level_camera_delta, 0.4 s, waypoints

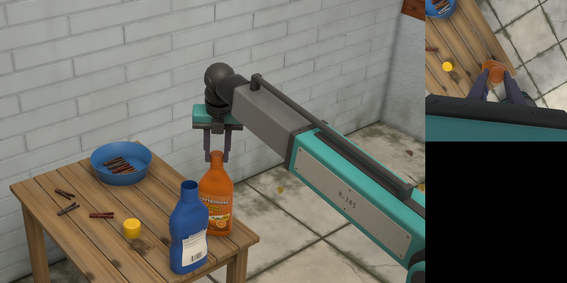R 36 912 1422, 1 98 21, 100 0 -3, 38. Camera 1887, 1 52 85, 100 -3 0

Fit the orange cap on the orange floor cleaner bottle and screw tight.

R500505500500503500490
